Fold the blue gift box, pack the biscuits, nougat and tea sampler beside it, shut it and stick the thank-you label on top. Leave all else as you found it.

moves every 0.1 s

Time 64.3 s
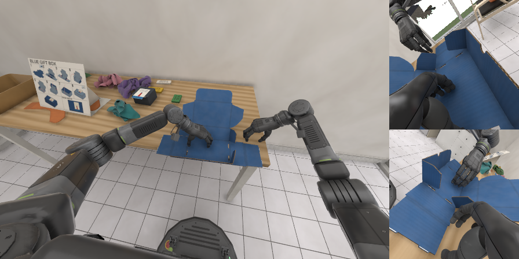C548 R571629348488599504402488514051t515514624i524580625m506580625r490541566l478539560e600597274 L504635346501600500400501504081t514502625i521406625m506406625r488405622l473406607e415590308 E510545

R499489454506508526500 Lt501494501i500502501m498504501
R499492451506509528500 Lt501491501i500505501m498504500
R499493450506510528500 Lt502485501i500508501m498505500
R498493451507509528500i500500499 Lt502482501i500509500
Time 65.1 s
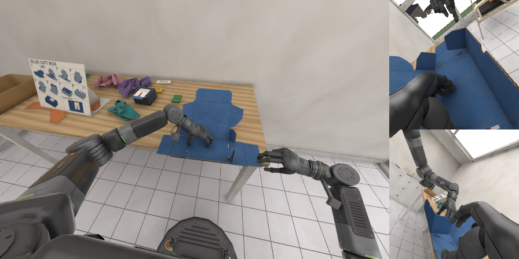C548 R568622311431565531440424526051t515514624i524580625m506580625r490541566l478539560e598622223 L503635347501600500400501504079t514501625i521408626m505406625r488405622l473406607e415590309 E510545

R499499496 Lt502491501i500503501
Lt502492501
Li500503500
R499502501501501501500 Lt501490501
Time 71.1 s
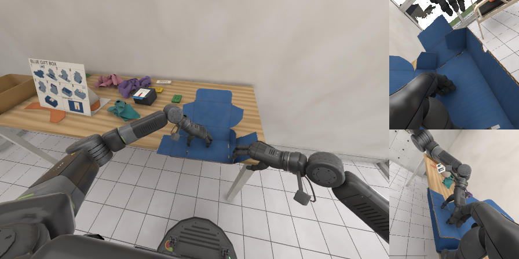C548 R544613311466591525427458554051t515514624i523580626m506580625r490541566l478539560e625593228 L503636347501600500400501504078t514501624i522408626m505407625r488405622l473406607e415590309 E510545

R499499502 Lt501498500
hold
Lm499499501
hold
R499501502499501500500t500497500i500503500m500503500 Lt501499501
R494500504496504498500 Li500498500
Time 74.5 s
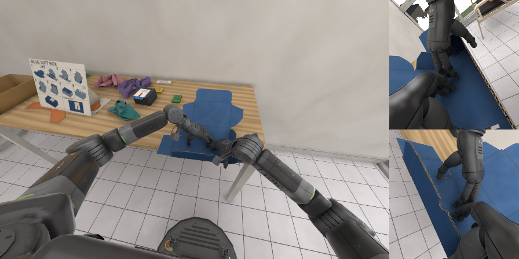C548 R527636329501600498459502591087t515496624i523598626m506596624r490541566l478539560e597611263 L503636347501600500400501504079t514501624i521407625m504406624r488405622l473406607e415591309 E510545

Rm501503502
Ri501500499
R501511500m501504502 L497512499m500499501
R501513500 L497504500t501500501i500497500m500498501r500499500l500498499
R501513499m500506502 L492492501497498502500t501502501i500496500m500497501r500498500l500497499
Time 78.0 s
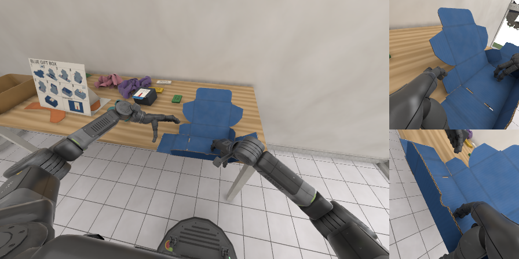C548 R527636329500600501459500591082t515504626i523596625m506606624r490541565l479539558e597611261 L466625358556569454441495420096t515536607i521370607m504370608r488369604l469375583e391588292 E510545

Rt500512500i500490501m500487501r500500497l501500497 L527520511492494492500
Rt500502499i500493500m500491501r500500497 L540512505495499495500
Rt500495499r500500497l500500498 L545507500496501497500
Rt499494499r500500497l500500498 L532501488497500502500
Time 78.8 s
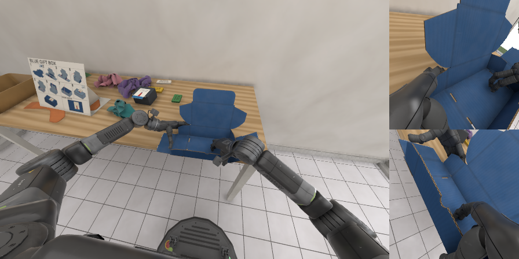C548 R527636329500600500459500591076t515506625i523594625m506601624r490541559l479540553e597611261 L484628350560565453450485415096t515536607i521369605m504370608r488369604l469375583e392589293 E510545

Rr500500502l500500502 L513494482498484507500i500502502
Rt500498500r500499503l500499503 L517495488497480505500
Ri500495501r500499503 L519495491497479504500i501503503
Rl501500502 L520498494499479502500
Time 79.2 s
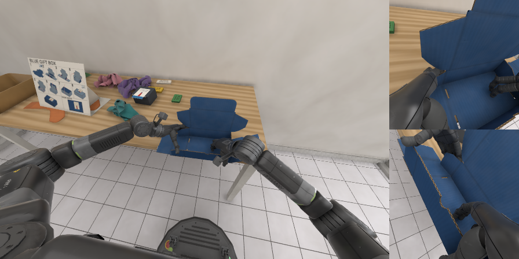C548 R527636329500600500459500591078t515503625i523593625m506600624r490541562l478539556e597611261 L489627345564569468476478405096t515536607i520369606m504369608r488369604l469375583e388585291 E510545

Rr500500502 L520501496502481500500t500498502i502502502m500503502r500502502
Rl500500501 L514502497502488500500t500492507i502501501m500508507r500508507e506510499
Lt500488509m500510508r500512510
Rt500499500l500500501 L505501499t500489508m501500499r500511508
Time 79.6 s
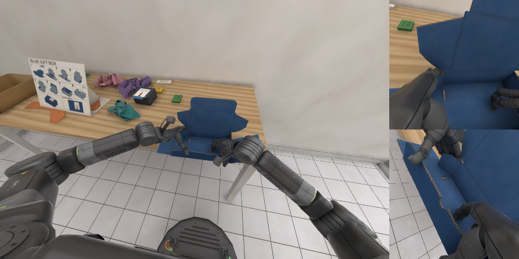C548 R527636329500600500459500591078t515503625i523592625m506599624r490541564l478539558e598611261 L493627345569570482495480402096t515532611i519370607m503371611r488375610l469375583e390589291 E510545

Rt500493500i500505500m500498501r500500501 L505501499500501500500t500495504i502503502m501503500r500502501
Rt500496499i501503500m500495501r500500502l500500502 Lt499499500i502504503m501504501
Rt500494499i501507500m500498501 Lt499500499m501505503
Rt500497500i501508500 Li502504502
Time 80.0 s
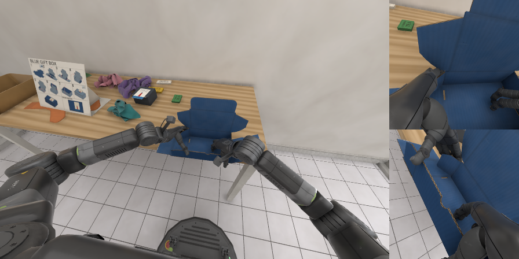C548 R527636329500600500459500591084t515498624i523593625m506600624r490541566l478539559e598611261 L493627345570570482495480402096t515532611i519371608m503371610r488375610l469375583e390589291 E510545

Rm501497502 Lt500498501i502503502
Ri501509499m501496501 Lt500497501i502502501
Ri501509498m501495501
Ri501506499m500494502 Li502503502m501504501
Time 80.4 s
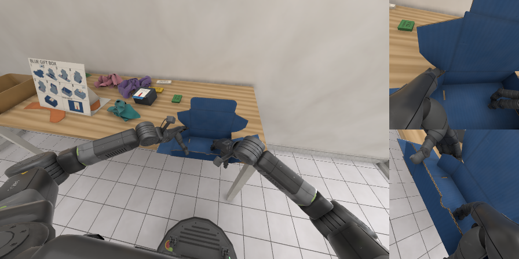C548 R528636329500600500459500591090t515495625i524601625m506600624r490541566l478539560e598611261 L493627345570570482495480402096t515532609i519371607m503371610r487375610l469375583e390589291 E510545

hold
R502512496494500498500i500497501
R502508496t500498500i499497501m501497504
R502501496i499497500
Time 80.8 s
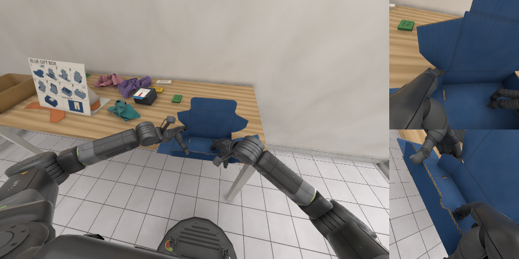C548 R528636329501600500459500591091t515495625i524602625m506600624r490541566l478539560e597611261 L493627345570570482495480402096t515532609i519371607m503371610r487375610l469375583e390589291 E510545

R502488496
R500471495m501498502
R500454496m500501500
R499447496m499503498
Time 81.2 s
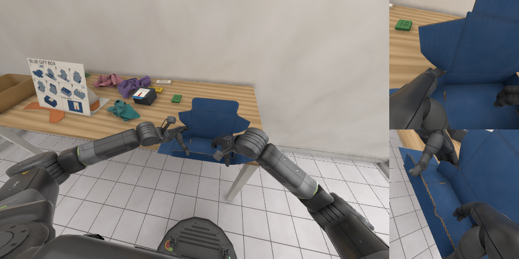C548 R527625327502600496459505591091t515493624i524600625m507598627r490541566l478539560e596607266 L494627344569569481494480402096t516532610i521373609m504373611r488375610l469375583e390589290 E510545

R499457496
R500476497
hold
hold
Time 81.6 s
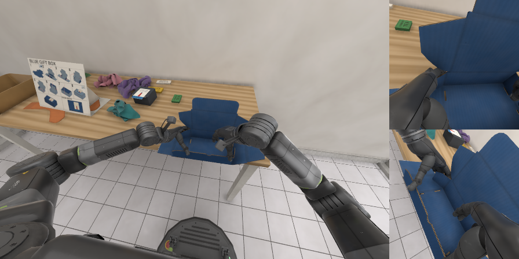C548 R527614326502600495459505591092t515493624i524600625m506600626r490541566l478539560e595603272 L494627344569570481494480402096t516532610i521373609m504373611r488376610l469375583e390589291 E510545

hold
hold
hold
R501499498
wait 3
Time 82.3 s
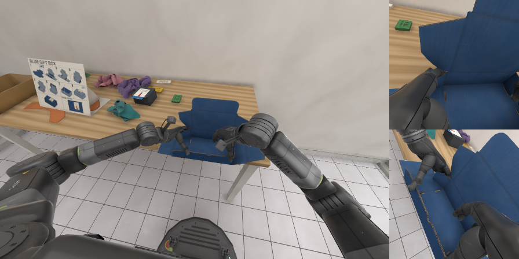C548 R527614326502600495459505591092t515493624i524600625m506600626r490541566l478539560e595603272 L494627344569570481494480402096t516532610i521373609m504373611r488376610l469375583e390589291 E510545

R522497497502490502500t500503500i500495501m500497500
R543495496505479504500t500509500i500489501m500491500
R558494498506474506500t500511500i500488500m500488500
R560495501506474507500t500510500i500490500m500488500
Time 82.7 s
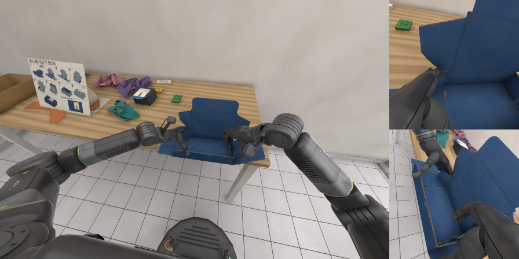C548 R541613325498600500439499579074t515502625i523590626m506592626r490541566l478539560e609600261 L494627344569570481494480402096t517532610i521373609m504373611r488376610l469375583e390589291 E510545

R561495504506474506500t500510500i500490500m500488500
R560496504507475507500t500510500i500496500m500495500
R561502502509479512500t500502500i500496500m500495500
R561509499510483517500t500502500i500497500
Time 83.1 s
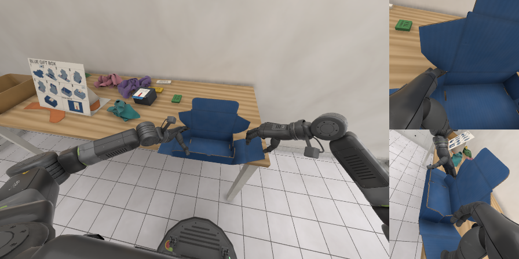C548 R565612327485599508417483553055t515512625i523582626m506582626r490541566l478539560e621594246 L494627344569570481494480402096t516532610i521373609m504373611r488376610l469375583e390589291 E510545

R562515497512486521500t500501500i500499500
R555521496512487524500t501514498i500494499m500494498r500500498l501500498
R536535497512490525500t500502500i500499500m500499500r500499500l501500500
R511545500510492523500t500498500i500501500m500502500r500500501
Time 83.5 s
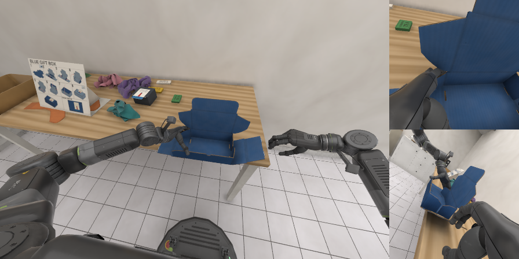C548 R586620326452586519421448533042t515519624i523577625m506576625r490540565l479539559e619600238 L494627344569570481494480402096t516532610i521373609m504373611r488376610l469375583e389589291 E510545

R487531502506494514500
R473505504502496504500t500497500i500502500m500502500
R470484505500497498500t500498500m500502500
R472476505499496497500t500498500i500502500
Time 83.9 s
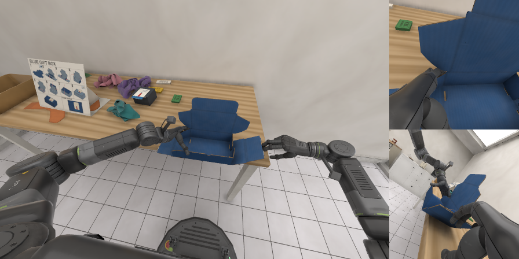C548 R579625328441578520426438525051t515514624i524580626m506579625r490540566l479539560e614606241 L494627344569570481494480402096t516532609i521373609m504373611r488376610l469375583e389589291 E510545

R471477505498495497500
R469480505498495496500i500501500m501503501
R466483505498495496500
R464485506498495495500
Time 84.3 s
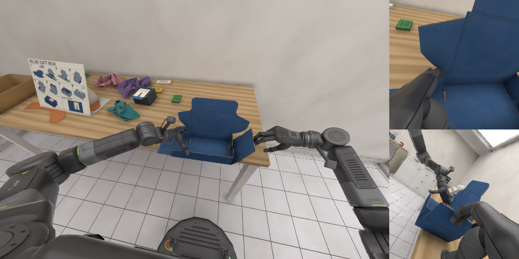C548 R568616330443581515422441521055t515512624i524581626m507583625r490540566l479539560e613605246 L494627344569570481494480402096t516532609i521373609m504373611r488376610l469375583e389589291 E510545

R465487507499495495500m500499500
R465490506499495496500 Lr500501501
R462494506499495496500m500505501 Lm500501501
R463496507499495495500t500498500i500502500m500508501 Lr500501501
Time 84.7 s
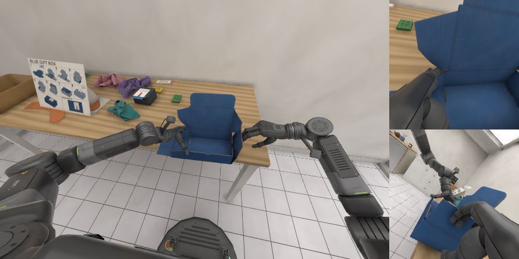C548 R554612333447584510418446517052t515512624i524581626m507578625r490540566l479539560e609604254 L493627344569570482495480402096t515532609i520372608m504374611r488377611l469375583e389589290 E510545

R472495505499497493500m500508501e495493519
R481496503499498491500m500508500
R482501502499499490500t500498500i500504500m500510500
R480507502499500491500t500499500
